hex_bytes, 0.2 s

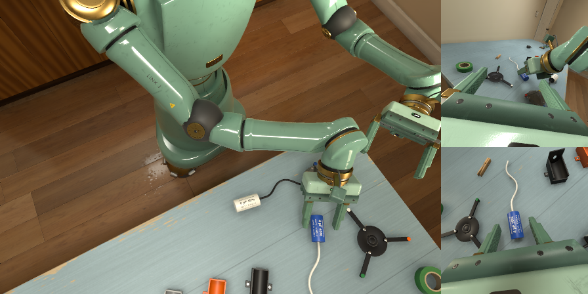R 239 682 99, -4 75 -66, -100 -1 5, 60. L 384 597 221, -48 17 -86, -87 1 49, 110. Camera 725, 1 92 39, 100 -1 0

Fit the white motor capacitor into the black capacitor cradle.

8C78567268D18A579D755800800800800800800000
